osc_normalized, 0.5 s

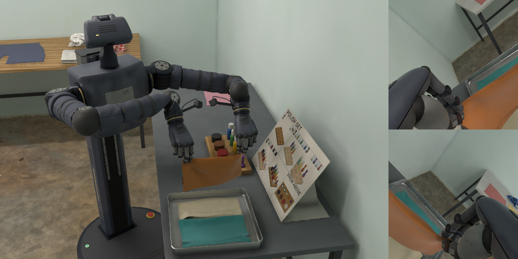R 518 42 257, 10 -4 -99, 96 -25 10, 0, tips 17 33 124, 24 45 124, 6 44 124, -10 43 56, -22 42 51. L 596 231 258, 9 -4 -99, -87 49 -10, 0, tips 16 -32 122, 21 -41 122, 5 -40 122, -10 -43 56, -22 -42 51. Base. Camera 1483 -631 1070, -70 51 -50, 60 80 -1

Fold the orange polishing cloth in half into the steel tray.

[0.000, 0.000, 0.000, 0.000, 0.000, 0.000, 1.00, 0.000, 0.000, 0.000, 0.000, 0.000, 0.000, 0.000, 0.000, 0.000, 0.000, 0.000, 0.000, 0.000, 0.000, 0.000, 0.000, 0.000, 0.000, 0.000, 0.000, 0.000, 1.00, 0.000, 0.000, 0.000, 0.000, 0.000, 0.000, 0.000, 0.000, 0.000, 0.000, 0.000, 0.000, 0.000, 0.000, 0.000, 0.000, 0.000, 0.000]
